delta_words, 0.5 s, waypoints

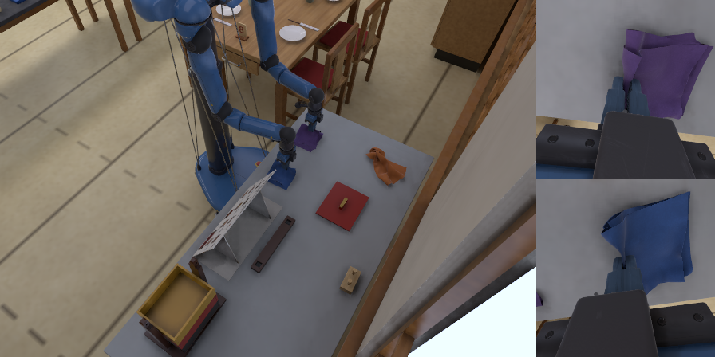R 81 1479 1119, 0 100 0, -56 0 -83, 3. L 225 1480 1366, 0 100 0, -56 0 -83, 8. Base. Camera 1531, 0 82 58, 100 0 0

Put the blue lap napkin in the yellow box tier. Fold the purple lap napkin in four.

R left 30 up 114 near 6 tipnear 1 cw 33 tipright 8 close 3 L left 22 up 114 near 10 tipnear 2 cw 32 tipright 7 close 4 B500500500
